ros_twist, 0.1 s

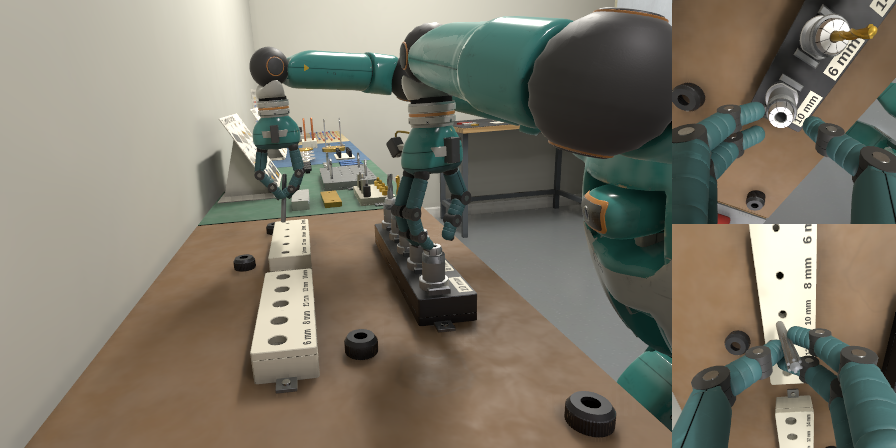R 642 -295 994, 0 -1 -100, -100 2 0, 0, tips 0 -7 145, 12 11 148, -12 1 143. L 425 15 979, -1 1 -100, -89 -46 0, 32, tips 0 25 145, 12 -24 146, -12 -24 146. Base. Camera 596 615 1175, -6 -96 -27, -99 8 -7

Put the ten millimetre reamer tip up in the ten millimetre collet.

right_twist: {linear: {x: 0.000, y: 0.000, z: 0.000}, angular: {x: 0.00, y: 0.00, z: 0.00}}
right_gripper: {position: 0.000}
right_thumb: {thumb_x: 0.000, thumb_y: 0.000, thumb_z: 0.000}
right_index: {index_x: 0.000, index_y: 0.000, index_z: 0.000}
right_middle: {middle_x: 0.000, middle_y: 0.000, middle_z: 0.000}
left_twist: {linear: {x: 0.000, y: 0.000, z: 0.000}, angular: {x: 0.00, y: 0.00, z: 0.00}}
left_gripper: {position: 0.033}
left_thumb: {thumb_x: 0.000, thumb_y: 0.000, thumb_z: 0.000}
left_index: {index_x: 0.000, index_y: 0.000, index_z: 0.000}
left_middle: {middle_x: 0.000, middle_y: 0.000, middle_z: 0.000}
cmd_vel: {linear: {x: 0.000, y: 0.000}, angular: {z: 0.00}}
